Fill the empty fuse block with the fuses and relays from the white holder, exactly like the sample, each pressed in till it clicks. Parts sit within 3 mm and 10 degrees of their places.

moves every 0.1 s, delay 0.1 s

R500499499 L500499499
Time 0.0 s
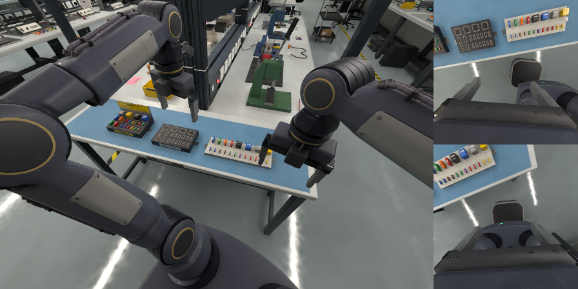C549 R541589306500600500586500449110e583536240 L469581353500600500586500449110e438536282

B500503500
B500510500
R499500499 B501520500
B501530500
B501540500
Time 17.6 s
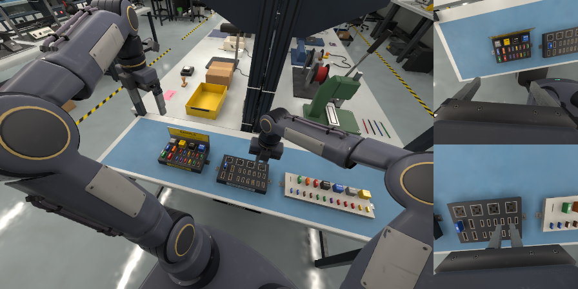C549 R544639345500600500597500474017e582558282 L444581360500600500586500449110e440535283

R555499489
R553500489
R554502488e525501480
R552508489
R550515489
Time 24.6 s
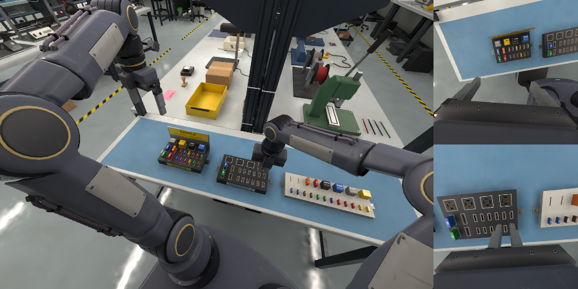C549 R547641339500600500597500474017e584555278 L444580360500600500586500449110e440535283

R559499494
R560500494e527503481
R560501494
R559502494500500500500
R557507494
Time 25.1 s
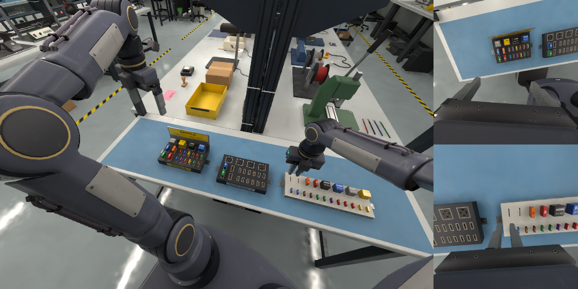C549 R577642337500600500597500474017e598555267 L443580360500600500586500449110e440535283

R544519495
R527530497
R512532498
R503526499
R500514499
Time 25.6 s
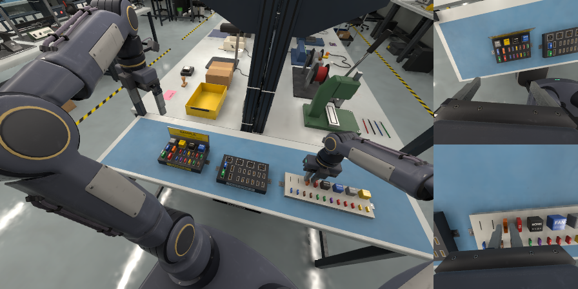C549 R593654336500600500597500474017e605560266 L443580360500600500586500449110e440535283

R500504499
hold
hold
R499499499500500500483
hold
R500500499
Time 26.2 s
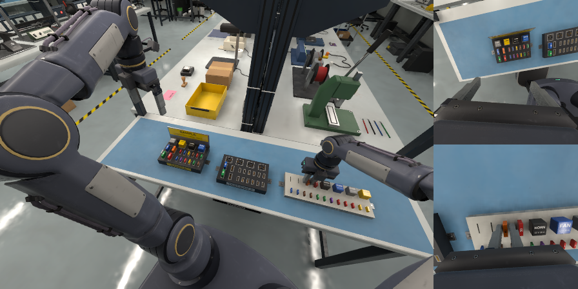C549 R593656336500600500597500474017e606562267 L443580360500600500586500449110e440535283

hold
hold
hold
R500494499
R499484499
R490475501e496492495
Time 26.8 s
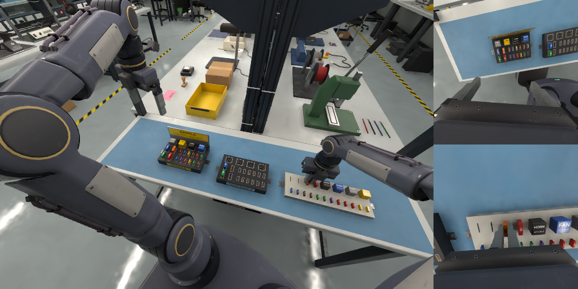C549 R593654336500600500597500474008e606561267 L443580360500600500586500449110e440535283

R475471504
R461475507
R451483509
R447492510
R445497510
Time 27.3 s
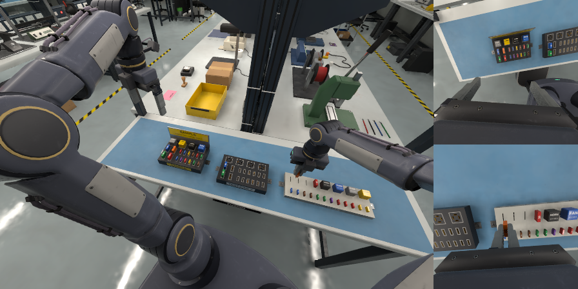C549 R577643339500600500597500474008e600557268 L443581360500600500586500449110e440535283

R444499510e478503523
R445499510e477505523
R444499510e474506523
R444499510e471506523
R446500509
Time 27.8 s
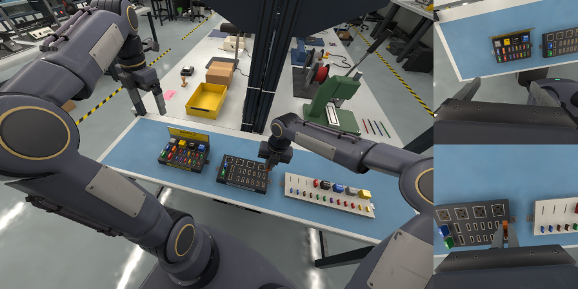C549 R548643344500600500597500474008e587558279 L443580360500600500586500449110e440535283

R445501509
R448503509
R451505509
R461508507
R474511504
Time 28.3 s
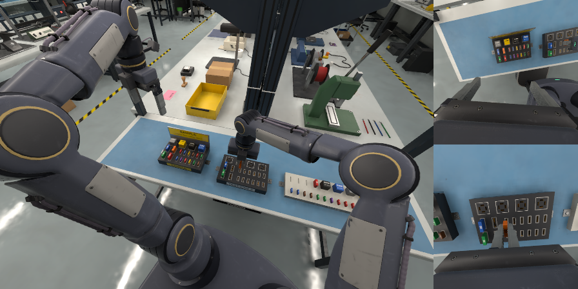C549 R519645349500600500597499474008e567563291 L444581360500600500586500449110e440535282

R486509502
R495505500
hold
hold
hold
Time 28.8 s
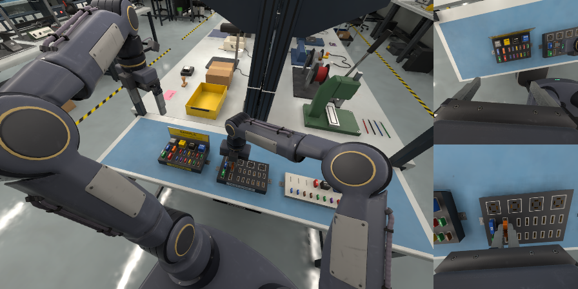C549 R516648350500600500597500474008e564565293 L444580360500600500586500449110e440535282

R500503499
R500507499
R500510498
R501512498
R500514499e502508505
R500514499
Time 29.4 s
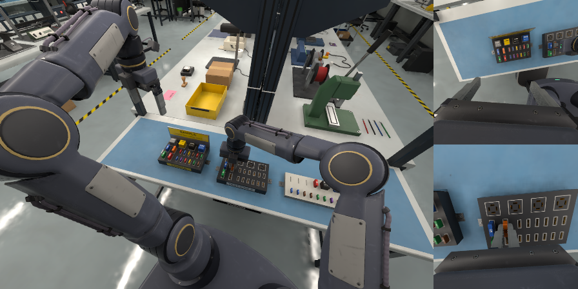C549 R515651350500600500597500474008e564566294 L444580360500600500586500449110e440535283

hold
hold
R500504499
R500500498500500500510
R500499498500500500509
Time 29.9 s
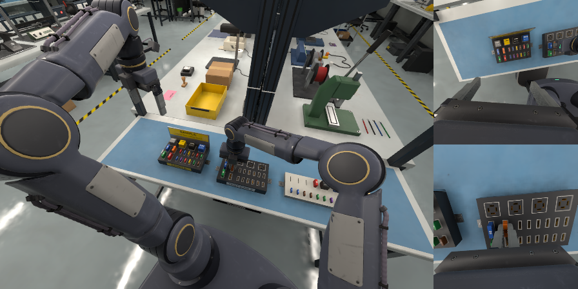C549 R515652350500600500597500474008e564567295 L444581360500600500586500449110e440535283

hold
hold
R501498499
hold
R501497499
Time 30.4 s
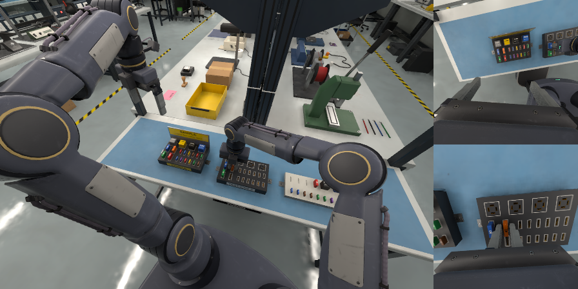C549 R516652350500600500597500474017e564567294 L444580360500600500586500449110e440535283

R502488499
R506478498
R521472495
R538475491
R551482488
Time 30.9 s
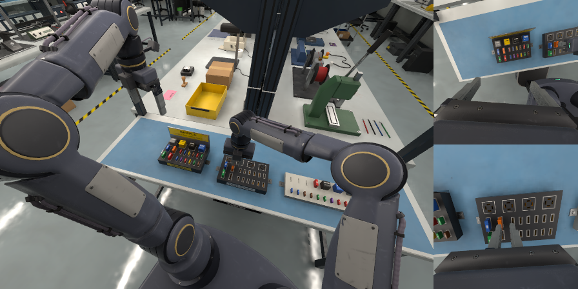C549 R521644349500600500597500474017e567563291 L444581360500600500586500449110e440535282

R555491487e538490478
R558496487
R559498487
R557499487
R557500487
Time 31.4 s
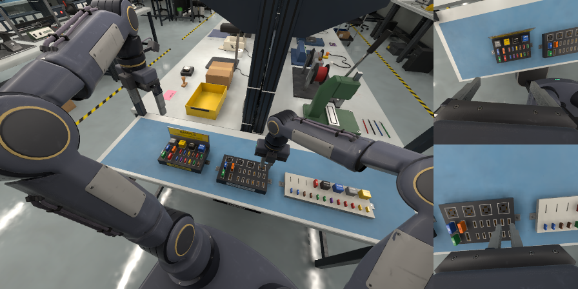C549 R550640343500600500597500474017e585557279 L444581360500600500586500449110e440535283

R559500487
R558499487
R558499486e525501477
R557501487
R556505487
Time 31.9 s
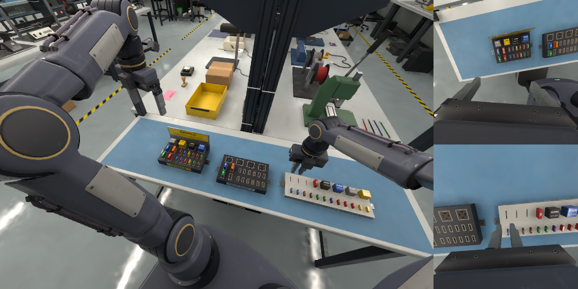C549 R583641337500600500597500474017e601556265 L443581360500600500586500449110e440535283

R554510488
R541522491
R526532494
R513533496
R503525498
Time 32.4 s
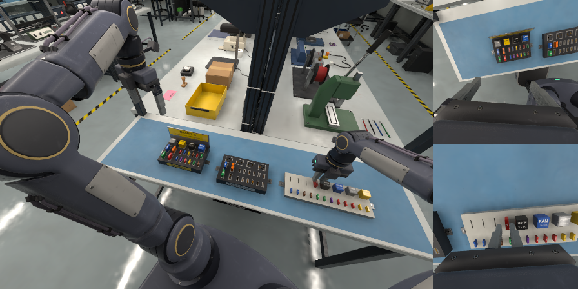C549 R601651334500600500597500474017e607559262 L443581360500600500586500449110e440535283

R500514499
hold
hold
hold
R500499499500500500483
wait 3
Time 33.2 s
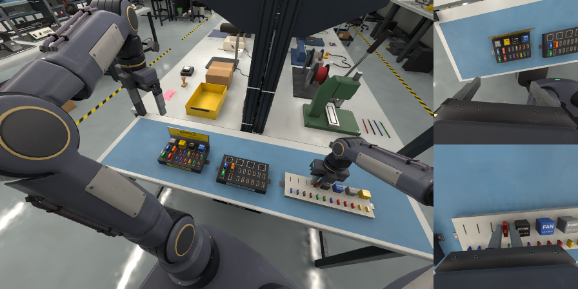C549 R601656334500600500597500474017e608562264 L443581360500600500586500449110e440535283

hold
hold
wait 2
R499494499
R499484499
R491476500e497493494
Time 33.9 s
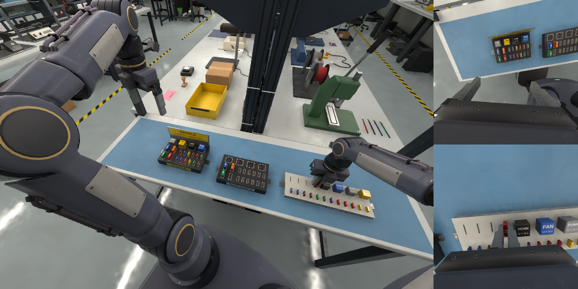C549 R601655334500600500597500474008e608562264 L443581360500600500586500449110e440535283

R476472501
R461475502
R450482504
R446491504
R446497503
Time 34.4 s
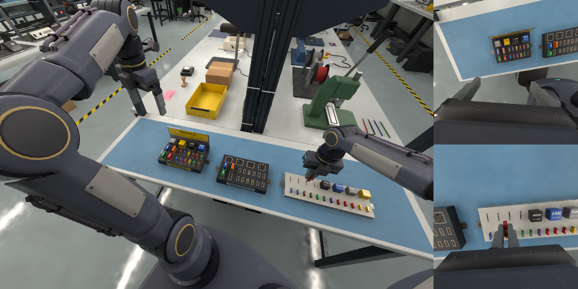C549 R584643335501600500597499474008e601555265 L443581360500600500586500449110e440535283

R446499503
R444499503
R445500504e481502519
R446500504
R445499504
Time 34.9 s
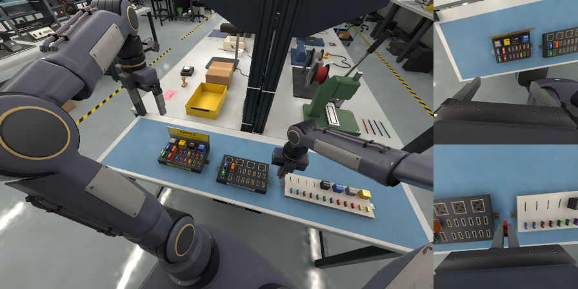C549 R559643336501600500597499474008e592555272 L444581360500600500586500449110e440535283

R446499503
R445500503
R446501503
R447502504
R451505503
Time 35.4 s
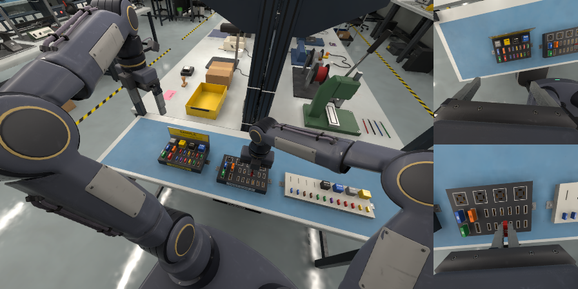C549 R531643338501600500597499474008e577556282 L444580360500600500586500449110e440535283

R462508502e478510516
R475511501
R486510500
hold
R499500499
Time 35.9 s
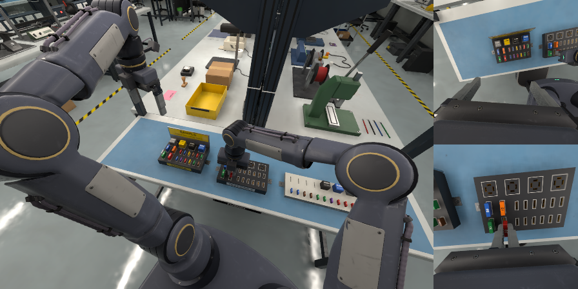C549 R513648339500600500597500474008e566561289 L444581360500600500586500449110e440535282

hold
hold
R500503499
R500507499
R500511499
R500512499
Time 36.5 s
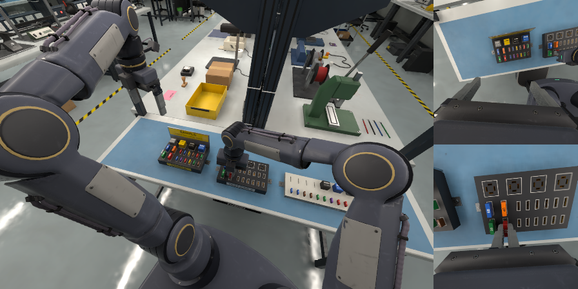C549 R513650340500600500597500474008e565561290 L444581360500600500586500449110e440535283

R500514498
R500514498
hold
R500510498
hold
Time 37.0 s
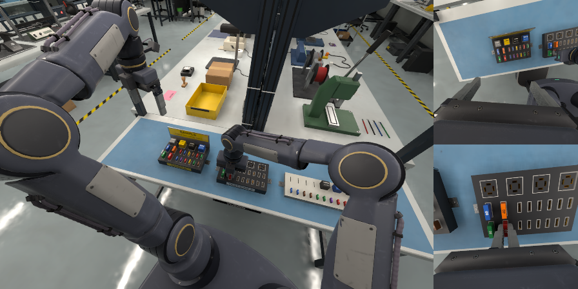C549 R513653340500600500597500474008e565562291 L444581360500600500586500449110e440535283

hold
R500505498
R500500498500500501510
R500499498500500501509
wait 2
R501496499
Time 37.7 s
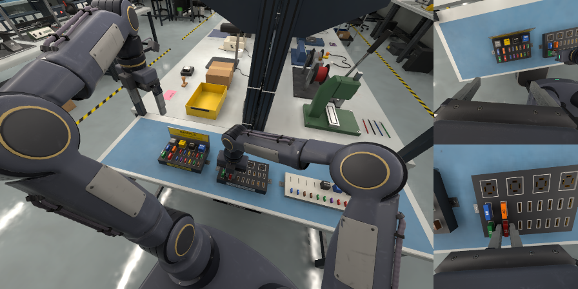C549 R513653340500600500597500474017e565562291 L444581360500600500586500449110e440535283

R501487499
R504478499
R519472497
R536472495500500500519
R549480494e533489479
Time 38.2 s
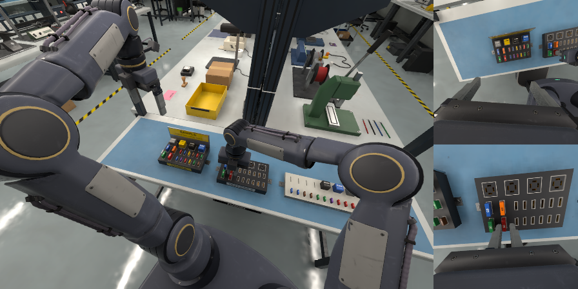C549 R516645339500600500597500474017e568558287 L444581360500600500586500449110e440535282

R555489493e535493479
R559495493e535495478
R559498493e532495478
R558499493e529497478
R557500493e526498479
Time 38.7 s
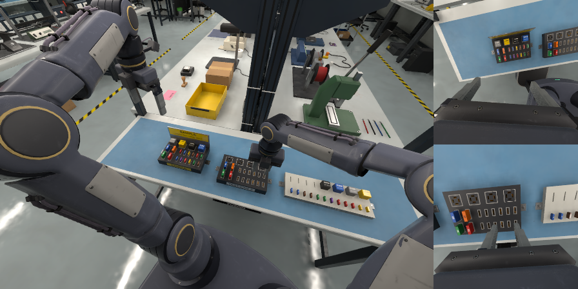C549 R544639337499600500597501474036e585554276 L444581360500600500586500449110e440535283

R560500492e525500478
R559499492e523500479
R559500493e522502480
R558499493e520503482
R557500493
